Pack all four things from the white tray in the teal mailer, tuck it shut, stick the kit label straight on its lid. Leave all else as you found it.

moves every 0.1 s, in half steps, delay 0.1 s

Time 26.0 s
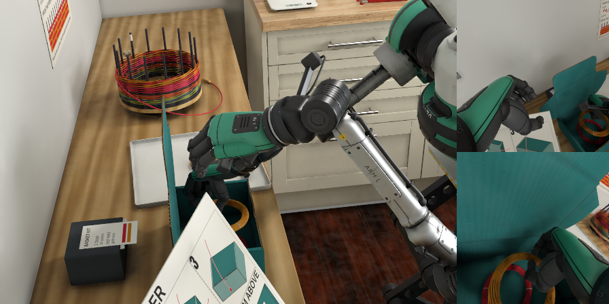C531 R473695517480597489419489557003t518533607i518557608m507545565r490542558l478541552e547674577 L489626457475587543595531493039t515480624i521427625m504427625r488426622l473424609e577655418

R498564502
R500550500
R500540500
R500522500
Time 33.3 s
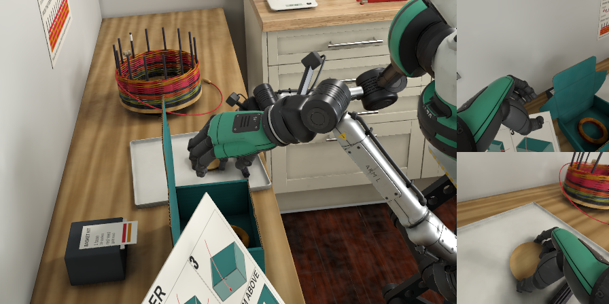C531 R473710599461584462430500571061t516495624i515598625m507544574r490541566l478539560e588684632 L489626457475587543595531493039t515480624i521427625m504427625r488426622l473424609e577655418

Rl501500497
Rt499510501i500489501m500500497r500500497l501500497
Ri500489501m500500497r500500497l501500497
Rm500500497
Rm500500497r500500497l500500498
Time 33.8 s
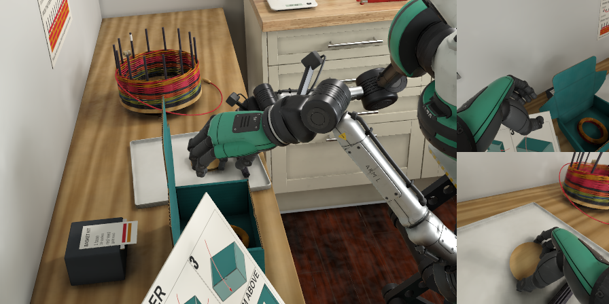C531 R473710599461584462430500571059t516496625i515596625m507544569r491540562l480539555e588684632 L489626457475587543595531493039t515480624i521427625m504427625r488426622l473424609e577655418

R500498500
R500476500m500500497r499500497l500500498e494488510
R500450498500498500500
R502420488500494500500m500500497r500501498l500501498
R504406474500490500500
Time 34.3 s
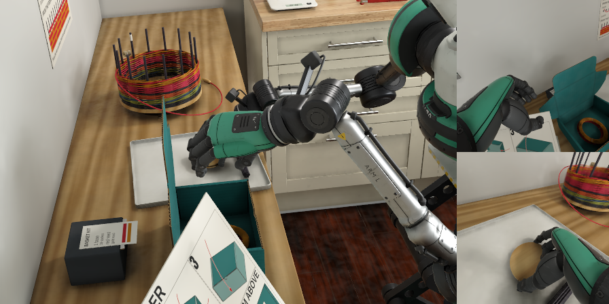C531 R473706599461584462429500571059t515496624i515596625m507544566r490540558l479539553e587682634 L489626457475587543595531493039t515480624i521427625m504427625r488426622l473424609e577655418

R506398460500486500500
R508402446500482500500t501510501m500501498r499501499l500501499
R510422422500482500500e452488488
R512448402500484500500e448500472
